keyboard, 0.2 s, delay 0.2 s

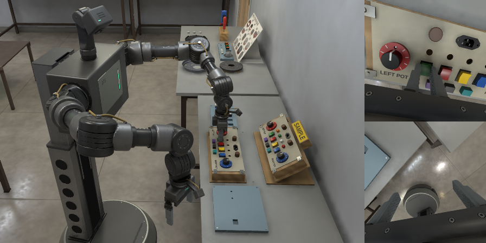R -4 890 828, 0 100 0, -54 0 -84, 110. L 192 1005 1408, 0 100 0, -2 0 -100, 19. Camera 1069, 0 54 84, 100 0 0

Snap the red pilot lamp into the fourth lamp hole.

L> r2 z14
